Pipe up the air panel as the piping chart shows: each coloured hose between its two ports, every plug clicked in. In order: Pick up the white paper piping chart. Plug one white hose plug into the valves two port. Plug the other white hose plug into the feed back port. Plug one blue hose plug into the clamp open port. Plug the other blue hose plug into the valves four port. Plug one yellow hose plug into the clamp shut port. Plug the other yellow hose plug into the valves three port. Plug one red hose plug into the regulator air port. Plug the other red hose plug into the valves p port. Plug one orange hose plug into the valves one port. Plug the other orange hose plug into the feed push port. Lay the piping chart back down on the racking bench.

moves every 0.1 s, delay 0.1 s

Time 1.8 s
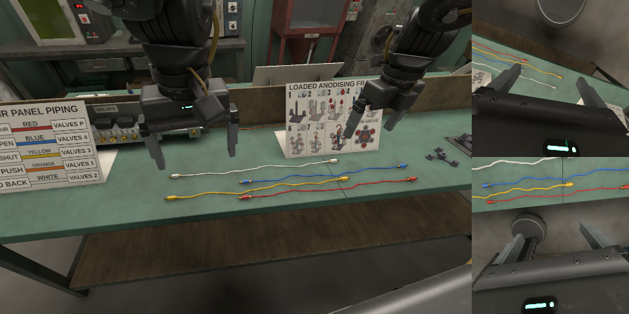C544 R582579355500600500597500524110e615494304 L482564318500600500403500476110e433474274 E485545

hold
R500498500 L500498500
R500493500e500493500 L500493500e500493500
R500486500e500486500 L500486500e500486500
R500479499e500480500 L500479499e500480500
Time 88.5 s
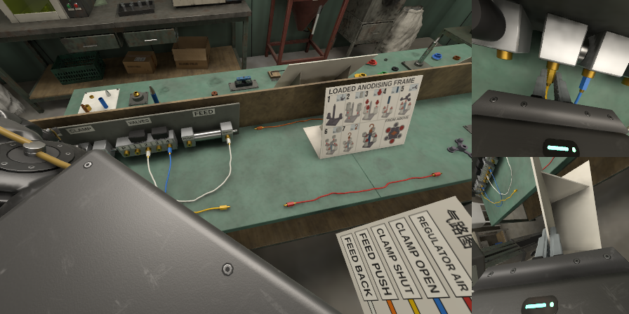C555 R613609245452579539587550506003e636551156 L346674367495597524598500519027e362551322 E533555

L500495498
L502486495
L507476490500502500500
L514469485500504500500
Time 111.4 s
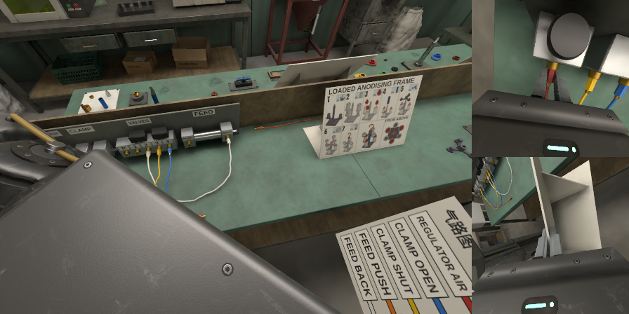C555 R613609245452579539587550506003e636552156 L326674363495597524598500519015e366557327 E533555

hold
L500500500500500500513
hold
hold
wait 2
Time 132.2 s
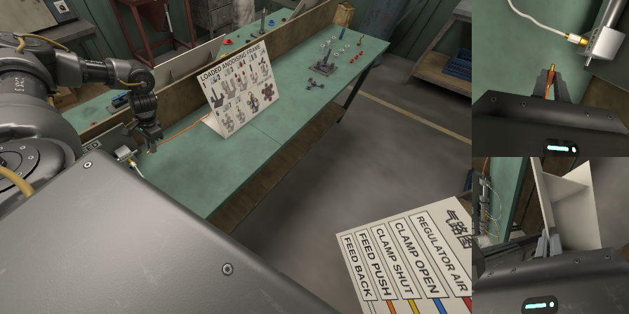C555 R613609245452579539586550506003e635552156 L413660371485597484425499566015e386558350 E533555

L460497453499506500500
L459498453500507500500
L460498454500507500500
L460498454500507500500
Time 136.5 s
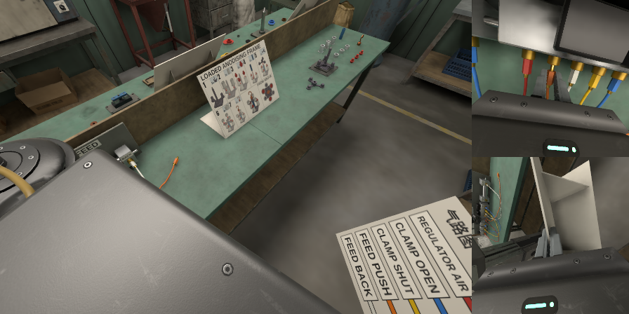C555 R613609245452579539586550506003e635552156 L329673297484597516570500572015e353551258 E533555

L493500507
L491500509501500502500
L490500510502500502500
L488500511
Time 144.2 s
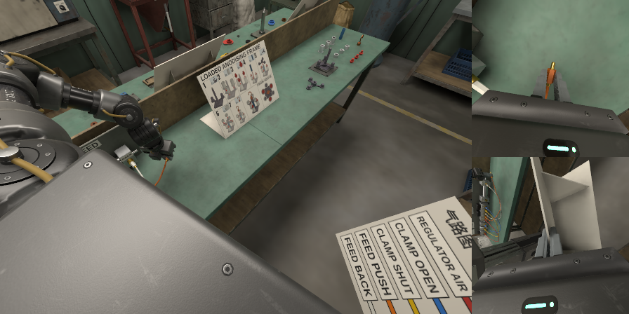C555 R613609245452579539586550506003e635552156 L426670372502597523599500489015e377560341 E533555

L452490466500476500500
L449491464499475500500
L449491464499475500500e472484457
L450491464500476500500e475484454
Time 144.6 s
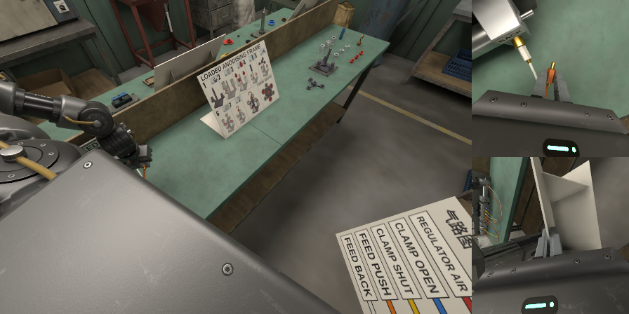C555 R613609245452579539587550506003e636552156 L406666358495597522597500523015e364554325 E533555

L451492464500476500500e478484454
L452492465500477500500e482482454
L455493467500478500500e485485457
L462496473500482500500e490488466
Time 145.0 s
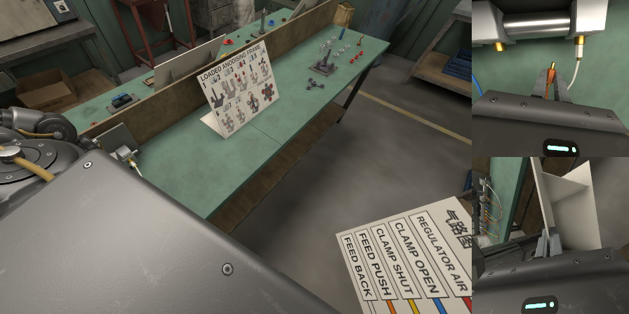C555 R613609245452579539587550506003e636552156 L386662344488597520584500554015e356547306 E533555

L471501479499487500500
L478508484499491500500
L483513489500493500500
L488517491500495500500
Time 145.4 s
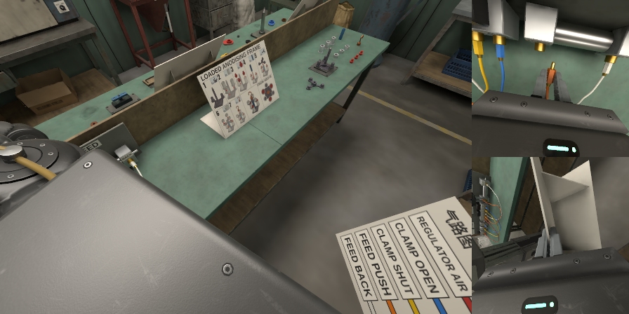C555 R613609245452579539586550506003e635552156 L374664336485597516573500568015e354545300 E533555

L490520492500497500500
L493520494
L496518496
L498511499
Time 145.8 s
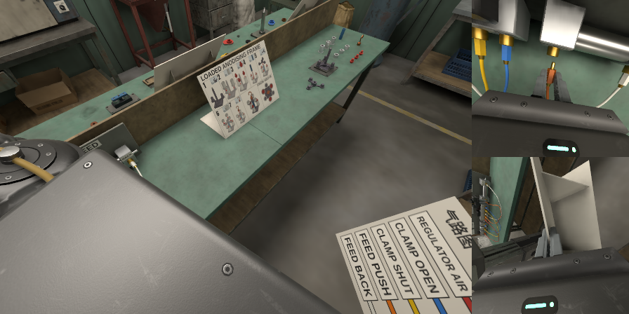C555 R613609245452579539587550506003e636552156 L370672333484597516570500571015e355549304 E533555

hold
hold
hold
hold
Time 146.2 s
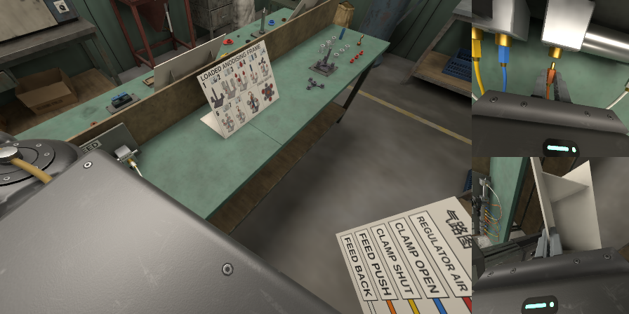C555 R613609245452579539587550506003e636552156 L370674333484597516570500571015e355549305 E533555

L500500499
L501500499
hold
hold
hold
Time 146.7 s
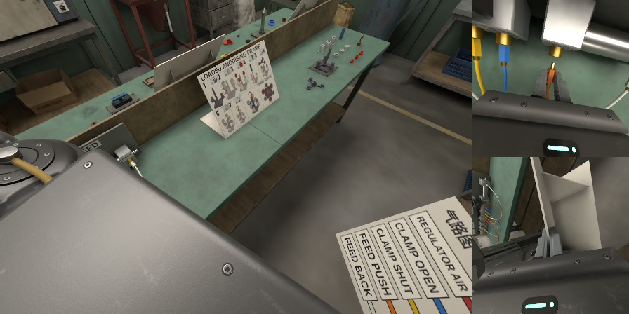C555 R613609245452579539587550506003e636552156 L370674332484597516570500571015e355549305 E533555

L498500501e502499507
L496500503e503496509
L495500505e503496509
L495500506e502498506
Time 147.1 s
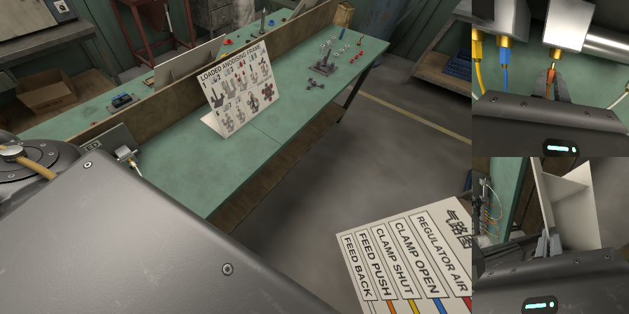C555 R613609245452579539586550506003e635552156 L369673333484597516570500571015e356548307 E533555

L495500505e502499506
L494500505501500501500e502498506
L493500507e503498508
L491500508502500502500e502497505
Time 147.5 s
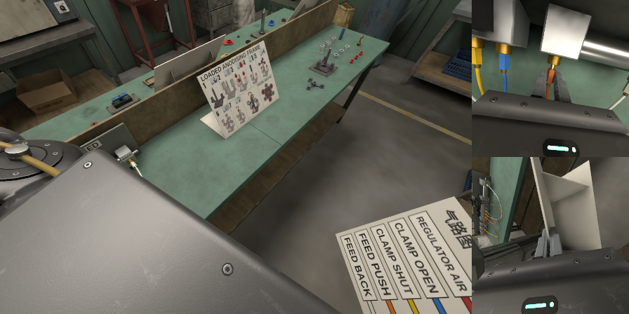C555 R613609245452578539586550506003e635552156 L367674335484597516570500571015e357548311 E533555

L491500509e502499505
L489500510502499502500e502499505
L489500510503499503500e503499507
L492500508504500504500e502500505
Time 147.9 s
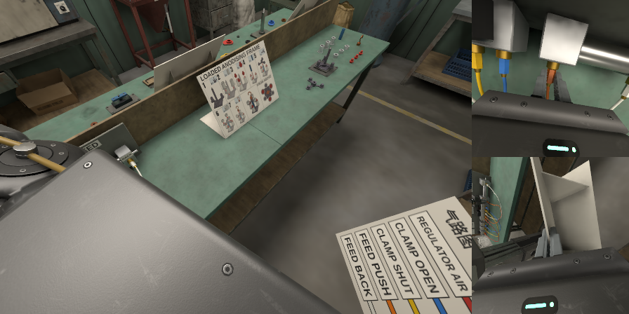C555 R613609245452578539586550506003e635552156 L365673337484597516570500571015e358546313 E533555

L497500503503500503500e502499505
L501500499501500501500
L502500498500500500500
hold
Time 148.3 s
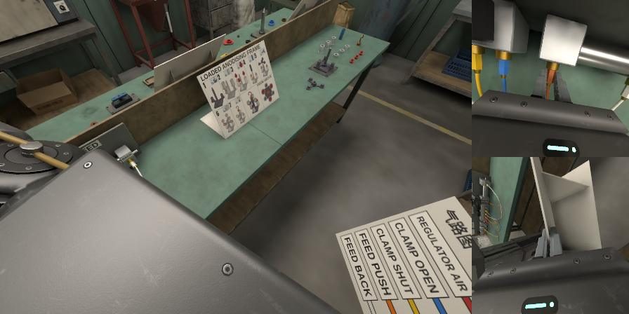C555 R613609245452579539587550506003e636552155 L366674336482597518570500571015e359546313 E533555

hold
hold
L502500498499500499513
hold
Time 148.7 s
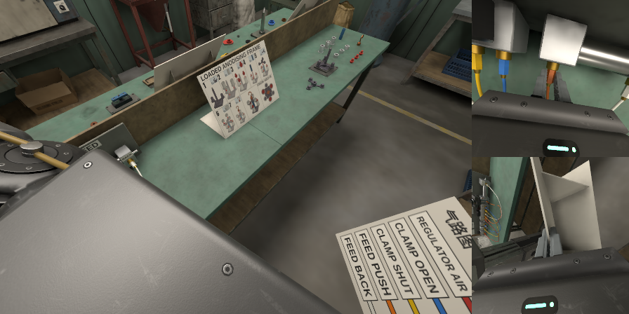C555 R613609245452579539587550506003e636552156 L366674336482597518570500571015e359546314 E533555

hold
L500499500500500500500
L502493499
L505483496
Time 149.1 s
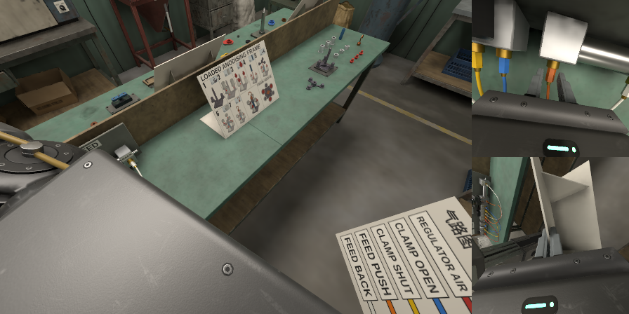C555 R613609245452579539586550506003e636552156 L367673336483597517570500571028e358545313 E533555

L511472493
L519465492499500499500
L529464494498500498540
L540467497497500497540
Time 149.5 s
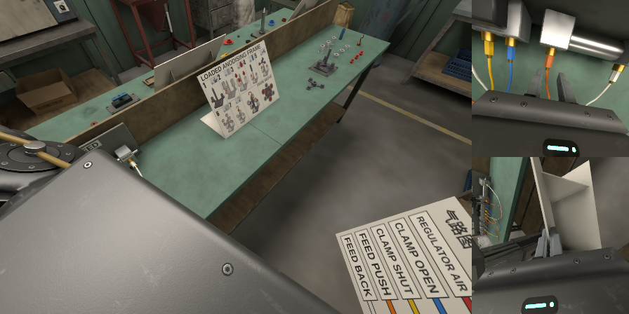C555 R613609245452579539587550506003e636552156 L374660333484597516570500571028e357537306 E533555

L548473501496500496540
L554476504495500495540
L555479504495500495540
L554480503495500495540
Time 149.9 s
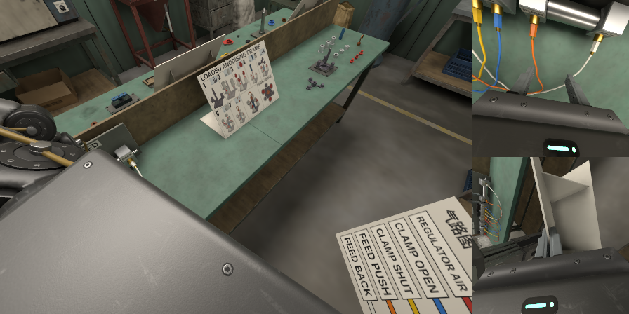C555 R613609245452579539587550506003e636552156 L395649333490599510570500571076e359537312 E533555

L547483502495500496533
L537487502496500497500
L523492502
L510497501
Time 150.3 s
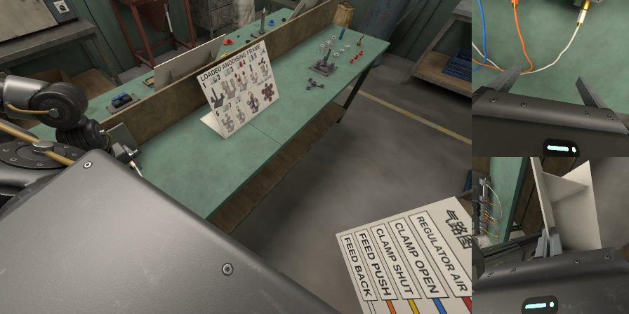C555 R613609245452579539586550506003e635552156 L411643334494600505570500571109e363543322 E533555

hold
hold
hold
hold
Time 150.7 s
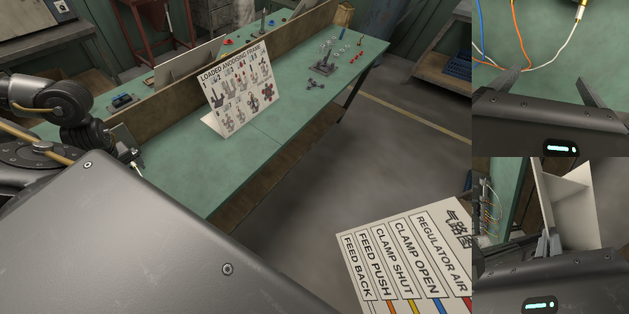C555 R613609245452579539587550506003e636552156 L412643334495600505570500571109e363543323 E533555

B499500503
B498500510
B496500518
B494500526
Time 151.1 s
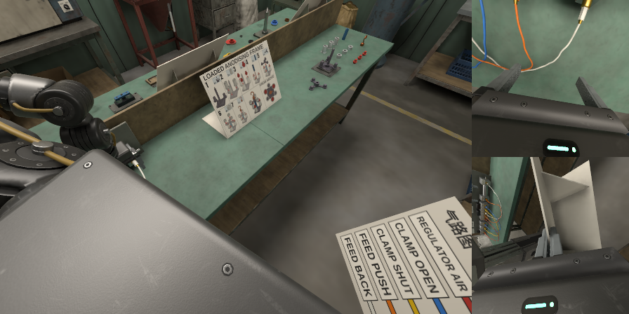C555 R613609245452579539586550506003e635552156 L411643334494600505570500571109e363543322 E533555

L498500499 B493500533
R499499500 B492500539
R500499501 B490500546
B488499552
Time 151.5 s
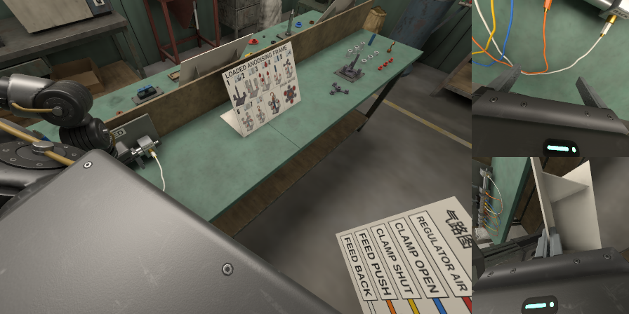C555 R613609245452579539586550506003e635552156 L411643334494600505570500571109e363543322 E533555

B487499558
B486499562
B485499566
R499499500 L499500499 B484499570
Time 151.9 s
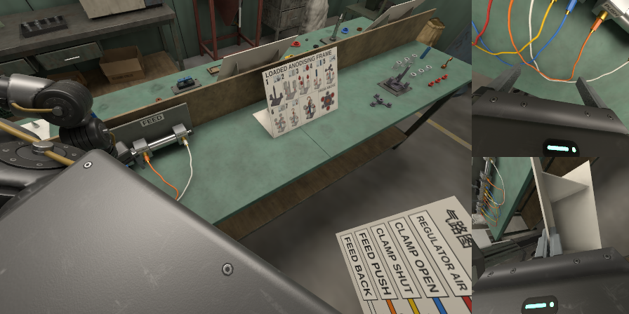C555 R613609245452579539587550506003e636552156 L411643334495600505570500571109e363543322 E533555

B484499574
B483499578
B482499580
B481499582
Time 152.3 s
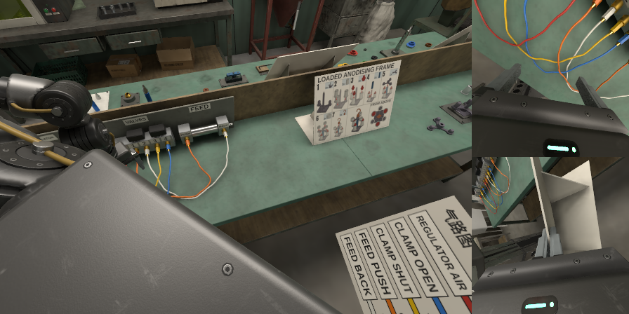C555 R613609245452579539586550506003e636552156 L411643334495600505570500571109e363543322 E533555

L499499499500499499500 B481498583
B482498583
R500499500 L500500500500500500500 B482498582
B482498580
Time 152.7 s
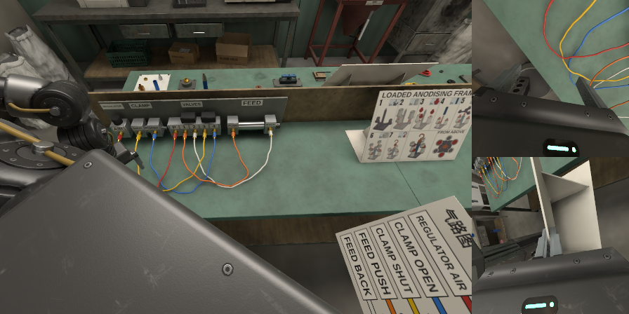C555 R613609245452579539587550506003e636552156 L411643334495600505570500572109e363542321 E533555

L501500500 B483498577
B483498575
B483499573
B484499570
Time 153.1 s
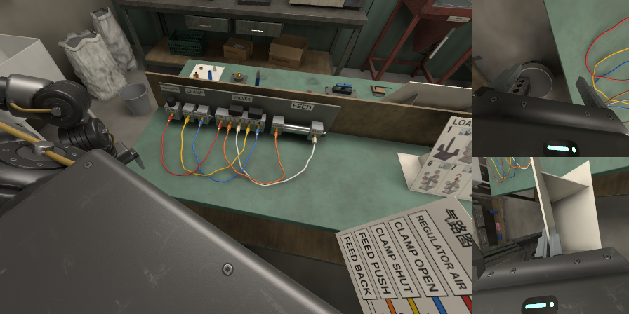C555 R613609245452579539586550506003e636552156 L411643334495600505570500571109e363543321 E533555

B486499565
B487499561
R501500500 L501500501 B488499555
B489499550
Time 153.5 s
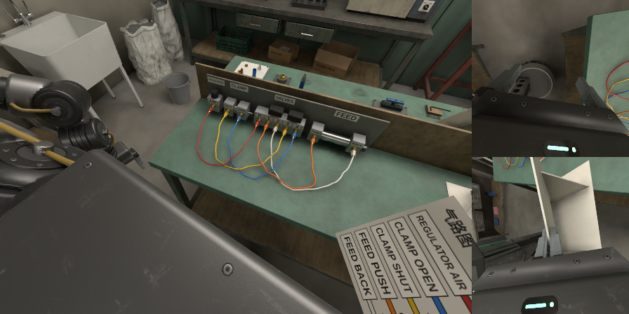C555 R613609245452579539587550506003e636552156 L411643334495600505570500571109e363543322 E533555

R500499499 B490499544
B492499537
R500499499 B493499530
L501500501 B495499524
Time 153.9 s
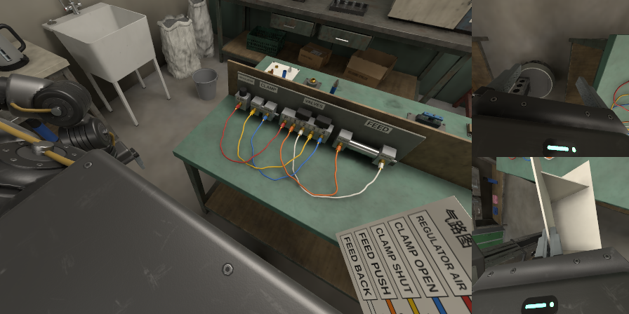C555 R613609245452579539587550506003e636552156 L411643334495600505570500571109e363543322 E533555

B497499517
R501499499 L502500501 B498499509
B499499505
R500499499 B502499506
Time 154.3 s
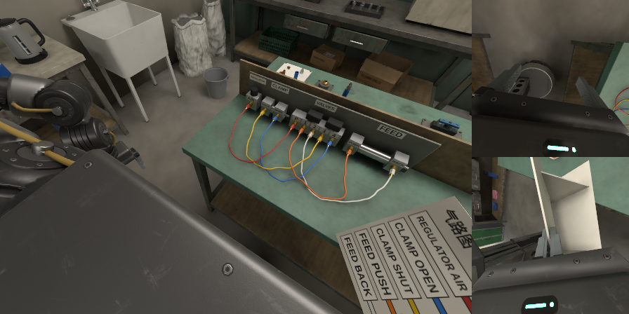C555 R613609245452579539586550506003e636552156 L412643334495600505570500571109e363543322 E533555

B504499513
B505499522
L499500501 B506500530
R499499501 L498500500 B508500536
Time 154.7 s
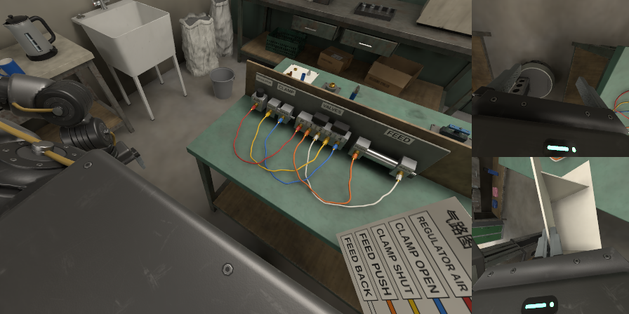C555 R613609245452579539586550506003e635552156 L411643334495600505570500571109e363543322 E533555

R499499501 B510500542
B512500548
L500500500 B513500555
B514500561
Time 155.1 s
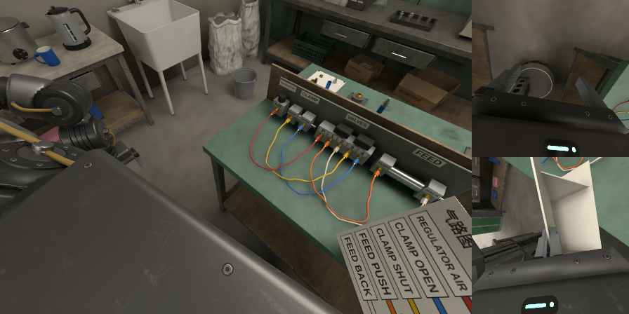C555 R613609245452579539586550506003e636552156 L411643334495600505570500571109e363543322 E533555

R499499501 B515500567
B517501572
B518501577
L499500500 B518501580
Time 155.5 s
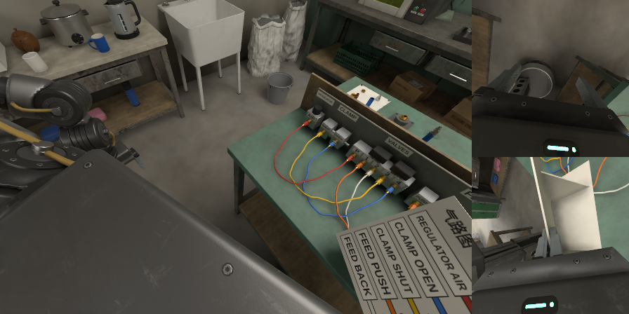C555 R613609245452579539587550506003e636552156 L411643334495600505570500571109e363543322 E533555

R500499501 B519501582
L499500499 B520501586
B520501587
B520502589
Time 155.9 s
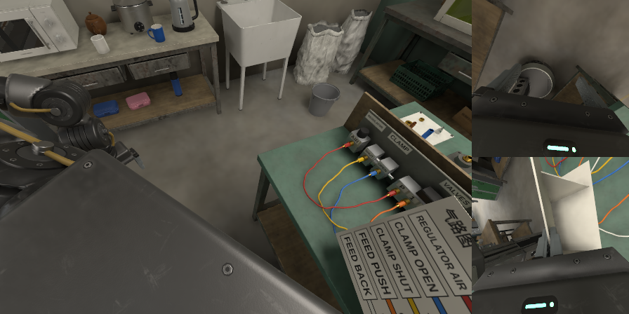C555 R613609245452579539586550506003e636552156 L411643334495600505570500571109e363543322 E533555

B521502590
B520502587
B520502585
B520502583
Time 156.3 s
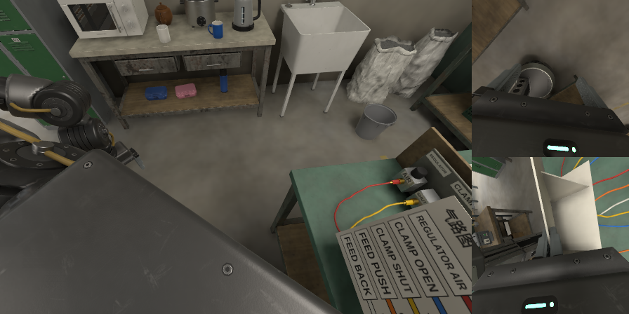C555 R613609245452579539586550506003e636552156 L411643334495600505570500571109e363543321 E533555

B519502580
B518502578
B517502574
B517502569
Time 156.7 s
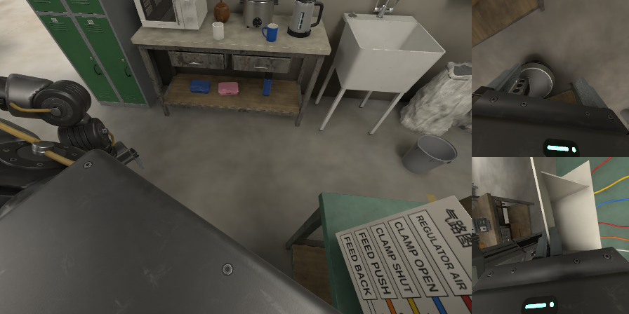C555 R613609245452579539586550506003e636552156 L411643334495600505570500571109e363543321 E533555

B515501563
L500500500 B514501557
B513501551
L500500500 B511501544
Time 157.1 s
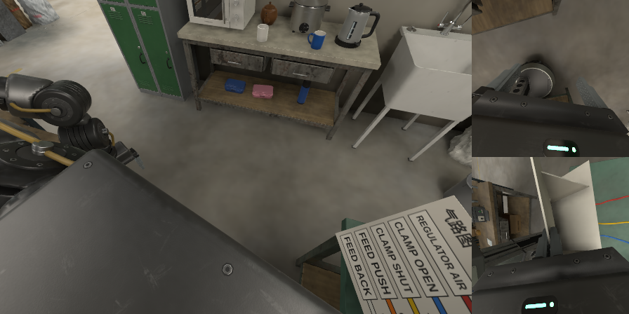C555 R613609245452579539586550506003e636552156 L411643334495600505570500571109e363543322 E533555

R500499498 B509501538
B508501532
B506501524
L500500500 B504501517
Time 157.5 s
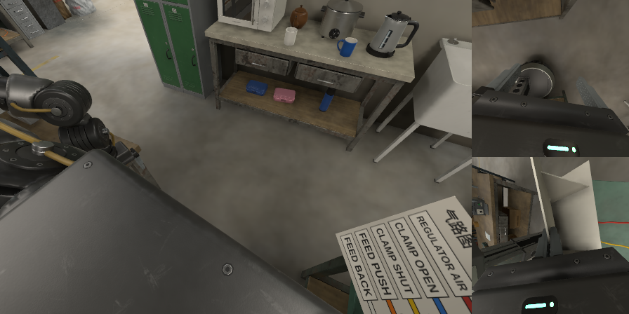C555 R613609245452579539587550506003e636552156 L411643334495600505570500571109e363543322 E533555

L501500500 B502501509
hold
hold
hold
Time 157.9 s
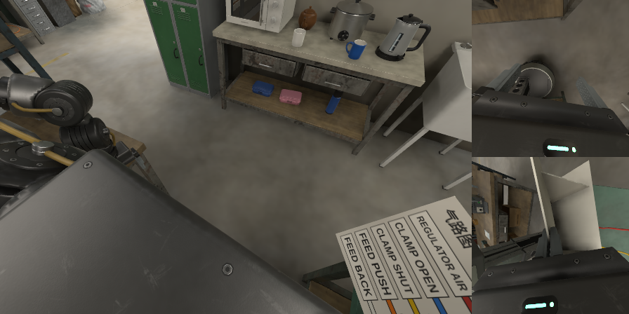C555 R613609245452579539586550506003e636552156 L412643334495600505570500571109e363543322 E533555

R500499499
hold
hold
hold
B500500500 E497500
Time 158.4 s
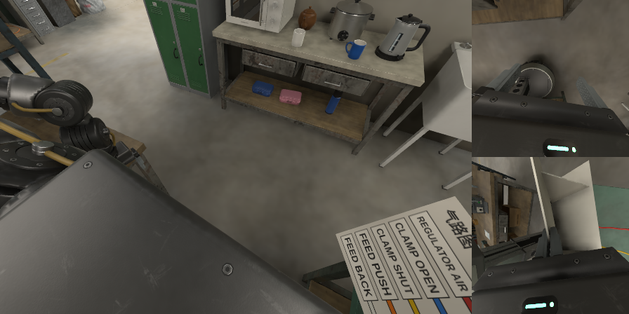C555 R613609245452579539587550506003e636552156 L411643334495600505570500571109e363543322 E533555

E481499
E455497
E423495
E393493
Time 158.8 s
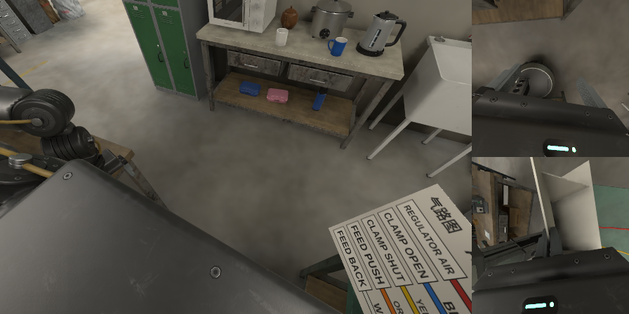C554 R611609263446579531584550520003e647552179 L397643319494600504558500582109e351543299 E524554

E369492
E354491
E347491
E349491
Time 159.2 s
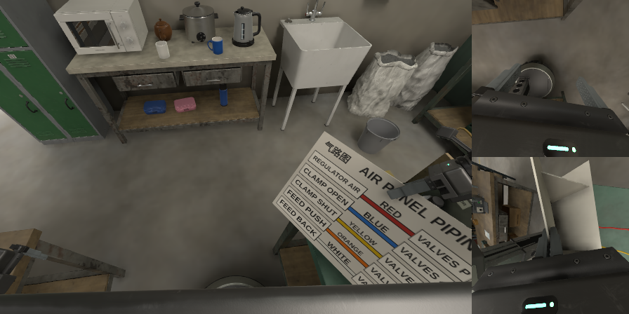C552 R576610322438579495558550565003e653552274 L368644247493600500501500600109e342544204 E489552

E361491
E383492
E411494
E446497
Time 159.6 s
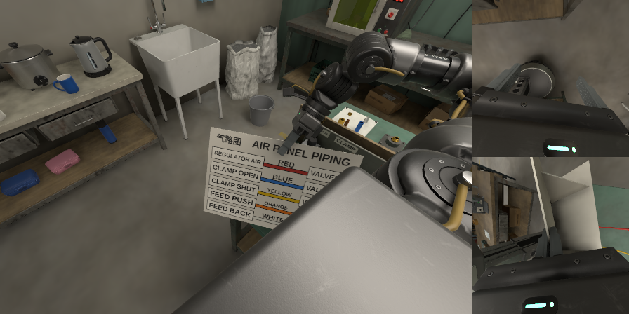C550 R519610350450579463516550585003e611553349 L382644177494600496448500586109e382544127 E457550

hold
hold
hold
hold
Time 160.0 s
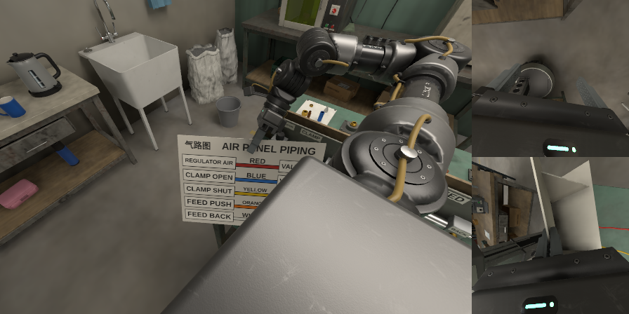C550 R509610351454579459508550586003e600553359 L388644167494600496441500581109e392544117 E452550

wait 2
R495499510499503500500
R490499522499506500500
R483499536500509500500
R479500545500512500500
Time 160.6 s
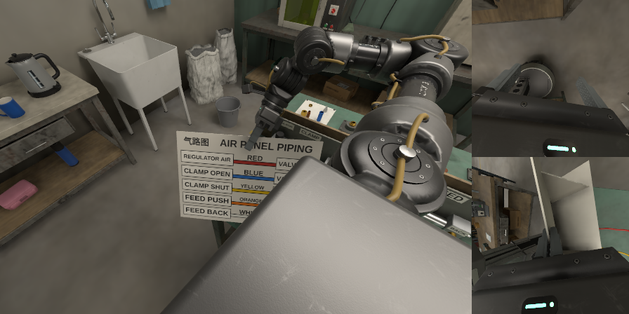C550 R506610357452578461513550586003e597553362 L388644167494600496441500581109e392544117 E452550

R476499550500513500500
R476499552500514500500
R476499552500514501500
R476499552500514501500
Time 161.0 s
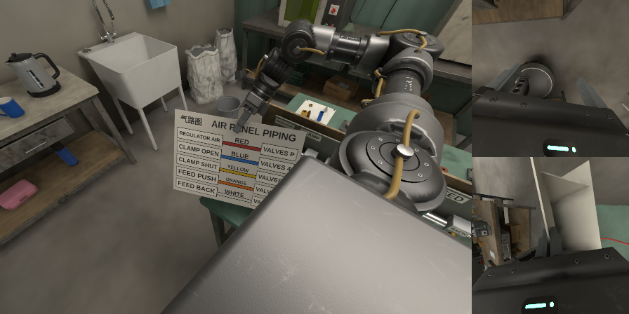C550 R497610378446579471529550582003e588552368 L388644167494600496441500581109e392544117 E452550

R476498552500514500500
R476499552500514500500e472496515
R475499552500514500500
R476498551501514500500
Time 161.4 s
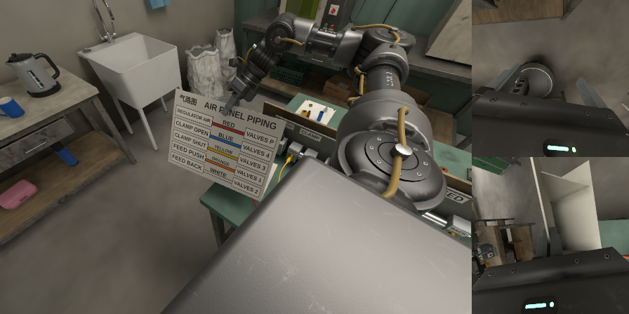C550 R487610400441579482544550574003e576551374 L388644167494600496441500581109e392544117 E452550

R477499548500514500500
R480502544500512501500
R485507535500510501500
R490512525500507500500
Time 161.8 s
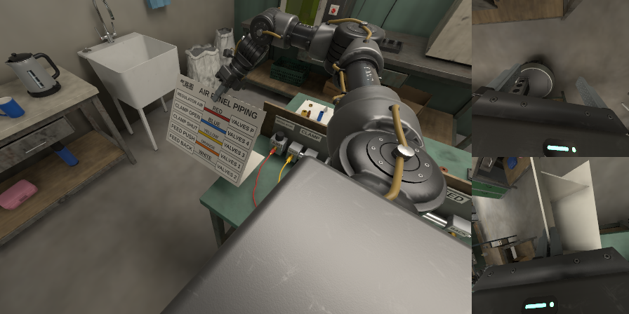C550 R479611419439579493556550565003e563552379 L388644167494600496441500581109e392544117 E452550

R495517515500504500500
R498521509500502501500
R502524504500502501500
R503524501500501500500
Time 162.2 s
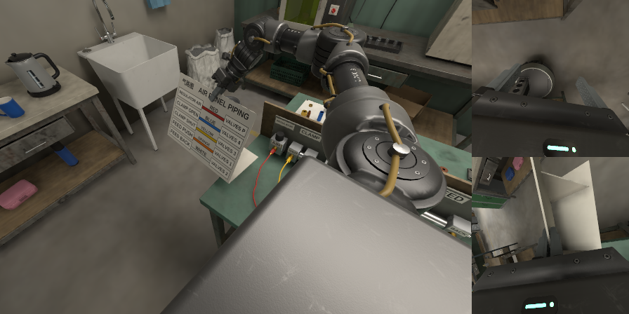C550 R477619425438578496560550562003e560556379 L388644167494600496441500581109e392544117 E452550

R503522499
R502519499
R501511499
hold
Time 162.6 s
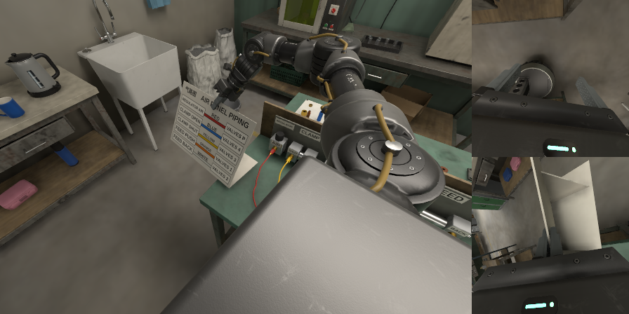C550 R478629425438579497561550562003e560560379 L388644167494600496441500581109e392544117 E452550

hold
hold
hold
R508499494e512496497
R517499488
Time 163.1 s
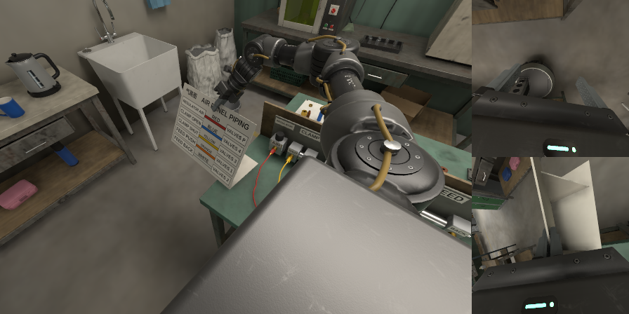C550 R478629425438579497561550562003e561559379 L388644167494600496441500581109e392544117 E452550

R525499483
R527499481
R527499481
R526499481
